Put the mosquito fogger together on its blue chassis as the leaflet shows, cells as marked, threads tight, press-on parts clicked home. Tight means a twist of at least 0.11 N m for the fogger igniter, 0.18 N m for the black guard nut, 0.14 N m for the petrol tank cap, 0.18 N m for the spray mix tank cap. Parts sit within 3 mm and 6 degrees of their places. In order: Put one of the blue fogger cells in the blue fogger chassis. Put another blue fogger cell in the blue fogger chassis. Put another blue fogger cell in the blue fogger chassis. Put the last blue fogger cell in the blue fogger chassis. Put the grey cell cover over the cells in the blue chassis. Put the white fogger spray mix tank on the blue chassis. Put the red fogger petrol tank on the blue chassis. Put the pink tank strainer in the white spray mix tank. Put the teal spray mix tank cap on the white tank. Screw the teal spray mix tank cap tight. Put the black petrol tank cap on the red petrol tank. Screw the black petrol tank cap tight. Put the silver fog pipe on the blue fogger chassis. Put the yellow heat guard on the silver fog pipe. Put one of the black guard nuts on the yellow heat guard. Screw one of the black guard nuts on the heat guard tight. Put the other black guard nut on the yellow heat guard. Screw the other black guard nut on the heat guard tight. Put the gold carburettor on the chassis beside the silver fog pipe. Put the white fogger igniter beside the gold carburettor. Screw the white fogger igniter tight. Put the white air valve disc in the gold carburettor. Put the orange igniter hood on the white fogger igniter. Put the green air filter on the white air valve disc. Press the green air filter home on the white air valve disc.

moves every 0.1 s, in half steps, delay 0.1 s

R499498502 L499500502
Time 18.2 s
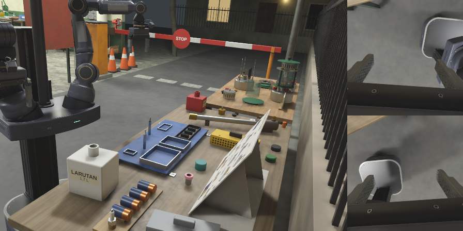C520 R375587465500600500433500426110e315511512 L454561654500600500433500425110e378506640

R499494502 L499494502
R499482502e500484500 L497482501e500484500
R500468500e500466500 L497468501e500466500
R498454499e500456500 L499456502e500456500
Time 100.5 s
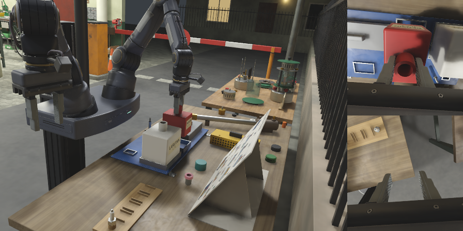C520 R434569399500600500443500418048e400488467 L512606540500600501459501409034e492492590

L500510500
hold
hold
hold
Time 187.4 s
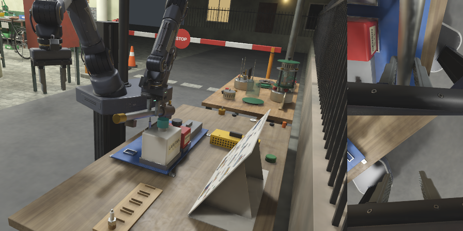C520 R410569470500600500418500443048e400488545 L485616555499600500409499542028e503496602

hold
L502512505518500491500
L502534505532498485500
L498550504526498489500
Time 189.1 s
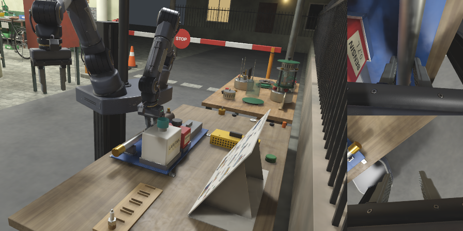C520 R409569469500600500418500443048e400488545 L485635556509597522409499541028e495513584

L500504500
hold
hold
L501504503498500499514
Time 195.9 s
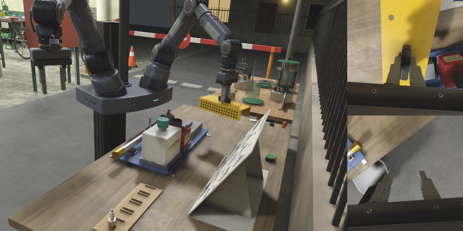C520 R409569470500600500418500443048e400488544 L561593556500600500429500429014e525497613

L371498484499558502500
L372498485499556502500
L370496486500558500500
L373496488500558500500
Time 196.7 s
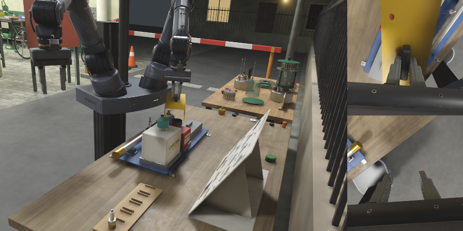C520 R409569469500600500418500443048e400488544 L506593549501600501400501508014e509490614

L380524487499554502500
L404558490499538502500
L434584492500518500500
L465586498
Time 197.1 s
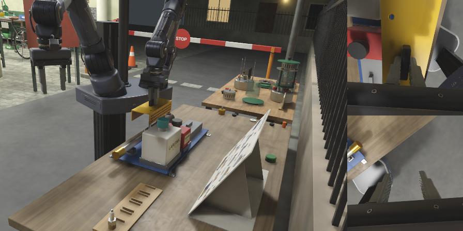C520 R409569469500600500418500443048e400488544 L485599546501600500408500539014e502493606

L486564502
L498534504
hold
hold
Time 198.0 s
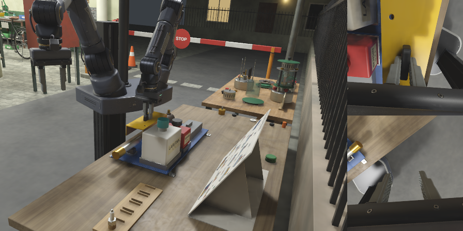C520 R409569469500600500418500443048e400488544 L480618546500600501409500541014e497501595

L501530503
L501522503
hold
L499500502
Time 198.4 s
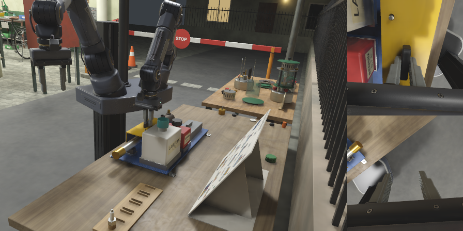C520 R409569469500600500418500443048e400488544 L480625546500600501409500541014e497505591

hold
hold
L499500502500500500513
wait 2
L501500503
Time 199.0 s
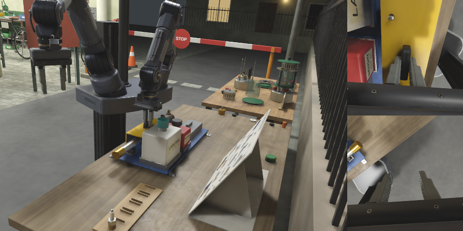C520 R409569470500600500418500443048e400488544 L480625545501600501409500541019e496505590

hold
hold
hold
hold
L503466504500498500500
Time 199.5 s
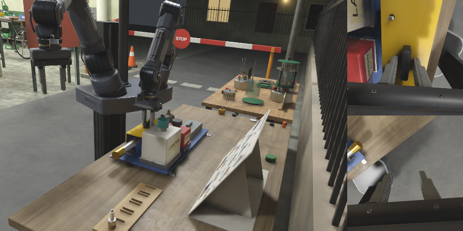C520 R409569469500600500418500443048e400488544 L480626545500600501409500541027e497505590

L511436508500494500524
L546432529496482503500
L583446548494472503500
L609462559492468503500
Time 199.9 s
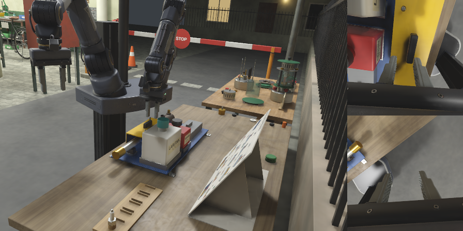C520 R409569469500600500418500443048e400488544 L487614549499600499406500533037e500499598

L617478561493466501500
L616492563493468501500
L618496564493468501500
L620498565491466500500
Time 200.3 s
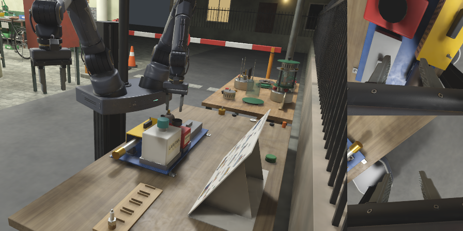C520 R410569469500600500418500443048e400488544 L508610560499600494401500512051e512491613

L620498565492466498500
L616498563494468499500
L617498561494468499500
L619500562492468498500
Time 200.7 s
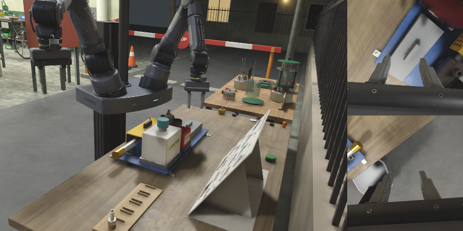C520 R409569470500600500418500443048e400488544 L537610574501599488401499485051e523489626

L621498566493466496500
L618498564493466496500
L620498563493466496500
L621500566493468496500
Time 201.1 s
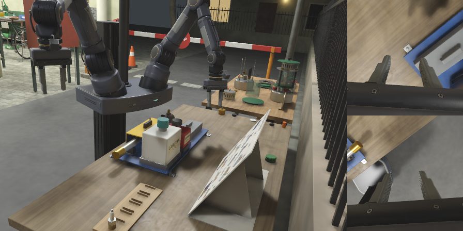C520 R409569470500600500418500443048e400488544 L562610588507598483408500461051e531490636

L621498566494468495500
L618498564494468495500
L620500565494466495500
L620502565494466495500
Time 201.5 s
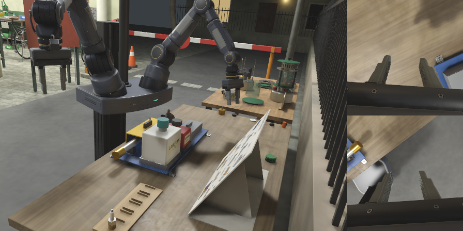C520 R410569470500600500418500443048e400488544 L589610601514597481420500440051e538494644

L618504564495466493500
L620506565495468493500e540536505
L620510565495468493500
L618516564495466493500
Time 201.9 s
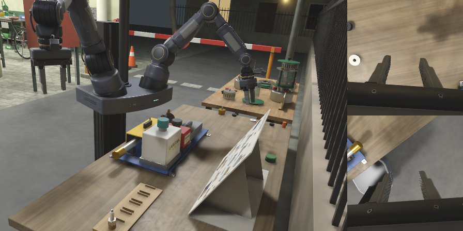C520 R410569470500600500418500443048e400488544 L615611615523596481437500422051e547501647

L616522563496466491500
L615532565496468491500
L612542563496468491500
L600560555497468492500
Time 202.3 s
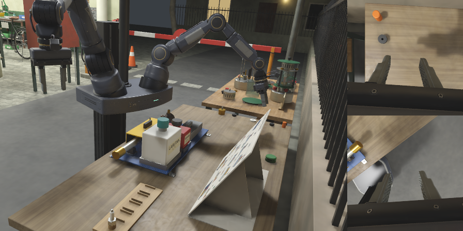C520 R410569470500600500418500443048e400488544 L640617628532594485458500409051e558513648

L582574545497468492500
L554576531499472493500
L525562513498482495500
L508536502500490496500
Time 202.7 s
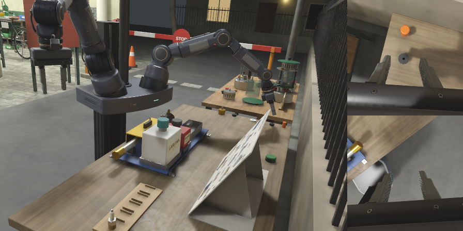C520 R410569470500600500418500443048e400488544 L655632637538592491478500402051e568532647

hold
L498498499
hold
hold
hold
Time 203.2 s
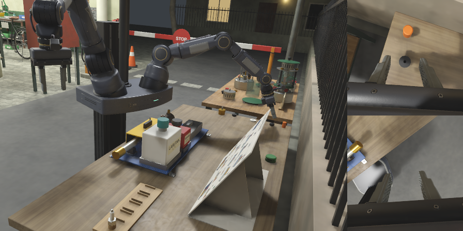C520 R410569470500600500418500443048e400488544 L656635637540591492481500402051e569536645

L496498498
hold
hold
hold
L500532500
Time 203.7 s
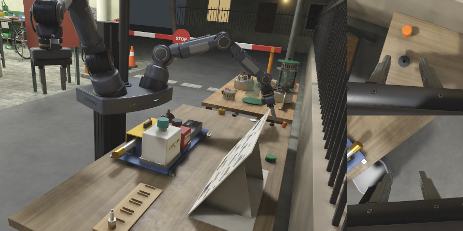C520 R410569470500600500418500443048e400488544 L656635637540591492481500402051e569536645

L504560500
L504562500
L502542501498500499491
L497520501
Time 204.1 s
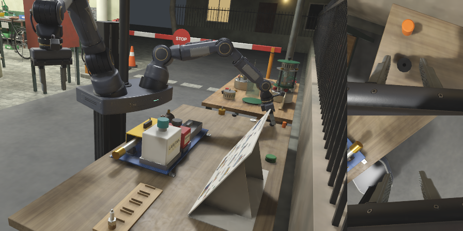C520 R410569470500600500418500443048e400488544 L657646636540592492480500402051e571544645

L497506501
hold
hold
L499498502500500500491
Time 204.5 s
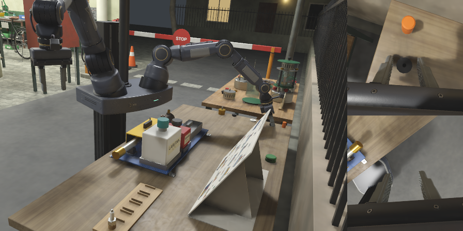C520 R410569470500600500418500443048e400488544 L656648636540591492480500402042e571546645

hold
L497498501500500500491
hold
L499498502500500500491
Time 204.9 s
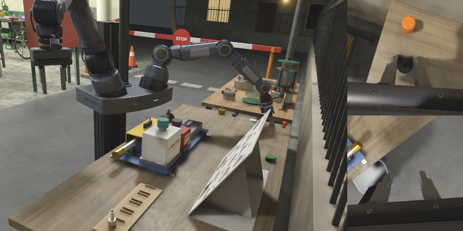C520 R410569470500600500418500443048e400488544 L656648636540591492480500402026e571546645

hold
hold
L497498501
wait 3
L500466500
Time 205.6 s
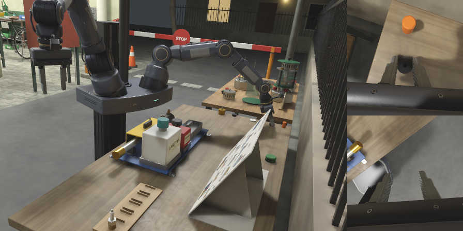C520 R410569470500600500418500443048e400488544 L656648636540591492480500402025e571546645

L499440502
L497450501
hold
hold
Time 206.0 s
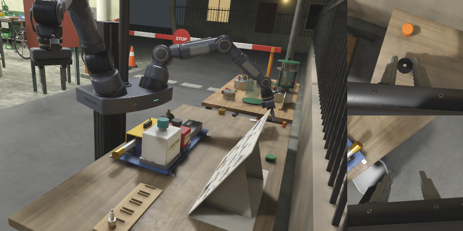C520 R410569470500600500418500443048e400488544 L656640636540591492480500402025e570540646

hold
hold
hold
B500498504
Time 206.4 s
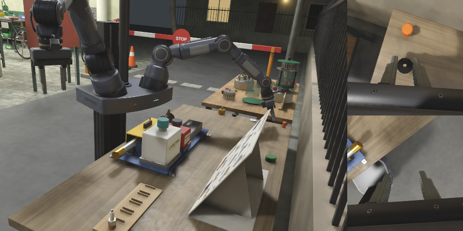C520 R410569470500600500418500443048e400488544 L656640636540591492480500402025e570540646

B498491516
B497482533
B495473549
B495467560
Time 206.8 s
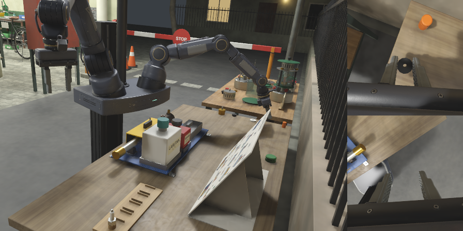C520 R416569465500600500422500437048e401488540 L651640648540592495487500401025e566540649

B494463567
B495464567
B495466563
B495471554
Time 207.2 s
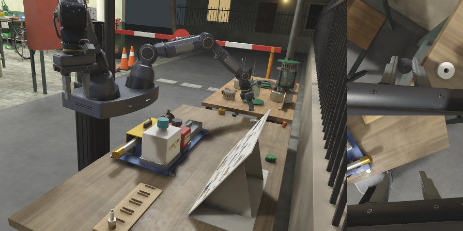C520 R436569453500600500436500423048e406488525 L631640678540591502506500400025e548540663

B496478540
B498487524
hold
hold
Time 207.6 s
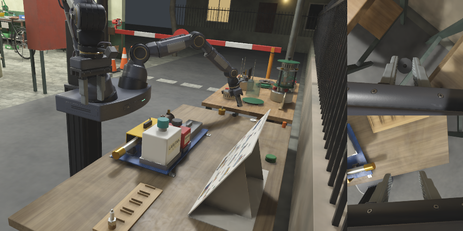C520 R447569448500600500444500417048e412488515 L618639692540591506516500401025e535540670

hold
hold
hold
hold
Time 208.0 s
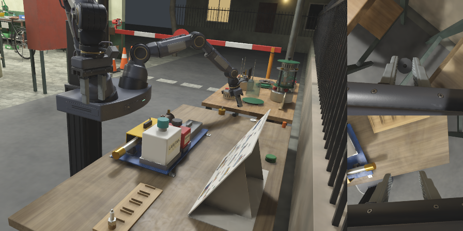C520 R447569449500600500444500417048e412488515 L619640692540591506516500401025e535540670

hold
L494468495500514500500
L485434485500528500500
L466410466500542500500
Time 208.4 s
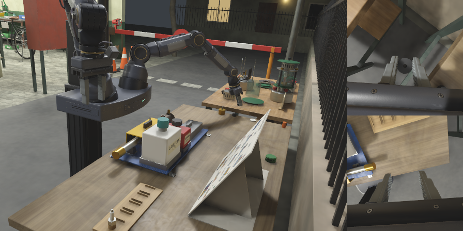C520 R447569449500600500444500417048e412488515 L618636691540591504510500400025e534538670

L445408442500552500500
L427420423500556500500
L412436413499558502500
L406456408499558502500
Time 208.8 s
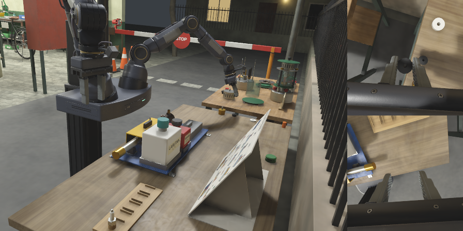C520 R447569449500600500444500417048e412488515 L606618678540591489473501404025e523519676

L404466407499558502500
L401476405499558502500
L397482403499558502500
L396488401499558502500
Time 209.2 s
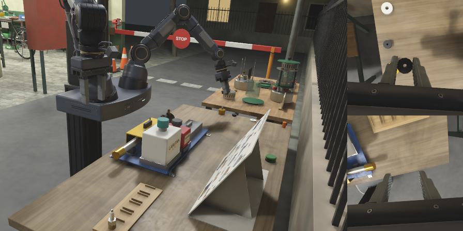C520 R447569449500600500444500417048e412488515 L585612658531591474436500423025e511506679

L397492403499558502500
L400494407499558502500
L399496409497558501500
L394498404497558501500
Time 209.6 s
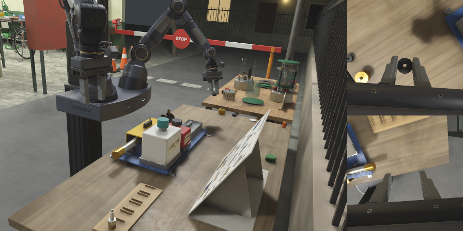C520 R447569449500600500444500417048e412488515 L564610638517592464410500457025e504500679

L397500408500556500500
L395500407500558500500
L395500407499558502500
L398498410499556502500
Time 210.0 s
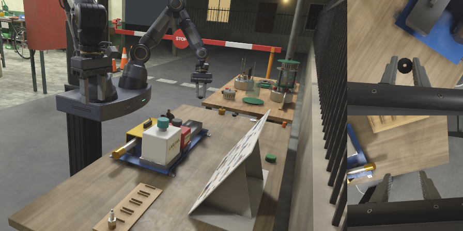C520 R447569448500600500444500417048e412488515 L542610618501592460400500498025e502498677

L396498409500558500500
L398498410500558500500
L397500412499556502500
L399500413499556502500
